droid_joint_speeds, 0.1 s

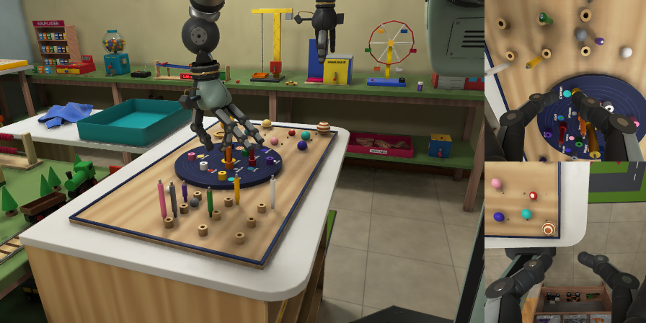R joints 141 67 -134 126 -83 17 -133, 409 -362 251, 0 0 -100, 10 -100 0, 31, tips 0 -25 145, 23 102 129, 0 23 146, -23 102 129. L joints 110 28 -126 97 -64 18 -32, 531 183 135, -8 1 -100, 98 -15 -8, 15, tips 0 17 145, 23 -102 129, 0 -16 147, -23 -102 129. Torso joints 761. Base. Camera 162 891 435, 36 -84 -40, -92 -38 -3

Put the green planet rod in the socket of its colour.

[-0.02, -0.01, 0.00, 0.00, 0.02, -0.01, 0.01, 0.76, 0.000, 0.000, 0.000, 0.000, 0.000, 0.000, 0.000, 0.000, 0.000, 0.000, 0.000, 0.000, -0.18, 0.66, 0.23, 0.19, -0.34, -0.34, -0.44, 0.88, 0.000, 0.000, 0.000, 0.000, 0.000, 0.000, 0.000, 0.000, 0.000, 0.000, 0.000, 0.000, 0.006, 0.000, 0.000, 0.00]
